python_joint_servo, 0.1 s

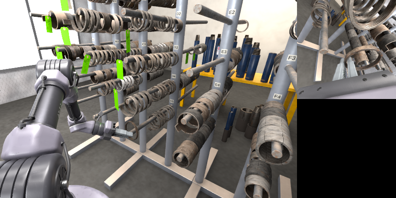R joints -13 64 95 -104 81 68, 541 -132 791, 19 -90 -39, -33 -43 84, 9. Torso joints 56. Camera -164 -201 1322, 91 -4 -41, -3 -100 2
arm.servo_j([-0.219, 1.118, 1.655, -1.814, 1.422, 1.195])
arm.gripper.move(0.009)
torso.move(0.056)

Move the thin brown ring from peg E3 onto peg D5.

arm.servo_j([-0.258, 1.249, 1.510, -1.798, 1.403, 1.208])
arm.gripper.move(0.000)
